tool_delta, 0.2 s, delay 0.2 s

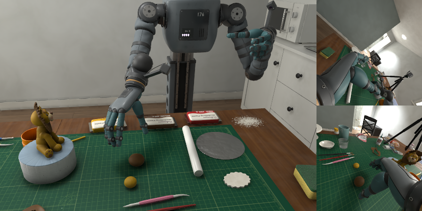R -71 392 599, 16 94 -30, -64 -14 -76, 96, tips 15 -9 124, 21 102 125, 4 103 126, -12 103 122, -27 99 104. L 256 161 779, -94 -1 -35, -35 -2 94, 96, tips 15 12 123, 21 -106 124, 4 -106 125, -13 -107 122, -28 -104 102. Camera 478, 0 44 90, 100 -1 0

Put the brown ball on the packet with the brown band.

R504500508500500500500t500500501i500501500m500500500r500500500l500500500 L500501500500500500500
